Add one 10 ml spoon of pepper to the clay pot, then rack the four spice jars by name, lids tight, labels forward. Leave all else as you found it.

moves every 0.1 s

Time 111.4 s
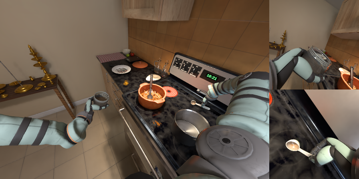C538 R635638377482597484572524565000t512532603i518540604m505544604e604545315 L462592340566533568565520427053t513494604i517427604m505429606e403536264

R491472490 L499496496500502503500
R490462489 L499496495500503504500
R492455491 L499495495500503504500
R495451494 L500495496500503504500
R494450496499501501500 L500495496500504504500
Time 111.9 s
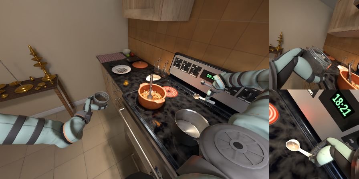C538 R631616374482597484572524565000t512532603i518540604m505544604e611533302 L462591339567538564559524423053t513494604i517427604m505429606e403532263

R488452496499503502500t506525487 L500496496501504504500
R472461494497508505500 L500496496501503504500
R455471491495513509500 L499495496500503505500
R446479489494515511500 L499495496500503505500
R443483488494516512500 L499496496501503504500
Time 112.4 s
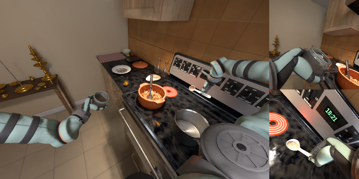C538 R610599370466593483580537547000t513532603i518541604m505544604e614530294 L462590337567543560552529420053t513494604i517427604m505429606e403528262

R442485487495517512500 L500496496501503504500
R442485487496517512500 L500495496501504504500
R442485487496517513500 L500495496501504504500
R441485487497517514500 L500496496501503504500
R441486487498517514500 L500496496502503504500
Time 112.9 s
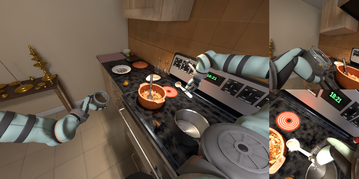C538 R578591364442581493580558518000t513532603i518541604m505544604e613529294 L462588336568547556544535417053t513494604i517427604m505429606e404524261

R441486486498516513500 L500496495502503504500
R441485485498515513500 L500496495501503504500
R442484484498513513500 L499495496501504504500
R443484481497508513500t507525487 L499495496502504504500
R444483478495503513500 L500495495502503503500
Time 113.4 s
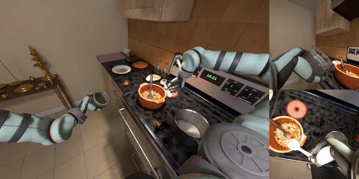C538 R546583356426567505567575499000t513532603i518541604m505544604e612528297 L462587334568551553536541416053t513494604i517427604m505429606e404522260

R446481475492497513500 L500496495502503503500
R449480472490491512500 L500496496502503504500
R451479469488484511500 L500496496502503504500
R453479467485479510500 L500495496502504504500
R457479466483475508500e475495530 L499495496502504503500
